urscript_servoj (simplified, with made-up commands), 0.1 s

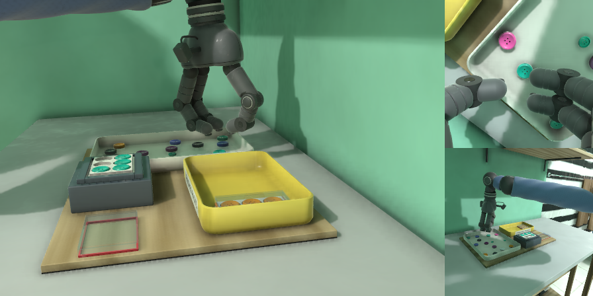R joints 26 3 1 74 -7 -95 -98, 894 -289 53, 8 -5 -100, -22 97 -7, 22, tips 0 -24 159, 15 20 160, -15 20 160. Torso joints 930. Base. Camera 410 -862 219, 62 74 -25, 76 -65 -4
servoj([0.4578, 0.0566, 0.0128, 1.2844, -0.1141, -1.6589, -1.7138])
rq_move(219)
set_thumb([0.000, -0.024, 0.159])
set_index([0.015, 0.020, 0.160])
set_middle([-0.015, 0.020, 0.160])
set_torso([0.930])
set_base([0.000, 0.000, 0.0000])

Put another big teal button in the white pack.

servoj([0.4870, 0.0480, 0.0184, 1.2263, -0.0352, -1.6939, -1.6091])
rq_move(220)
set_thumb([0.000, -0.024, 0.158])
set_middle([-0.015, 0.018, 0.160])
set_base([0.000, 0.000, 0.0001])
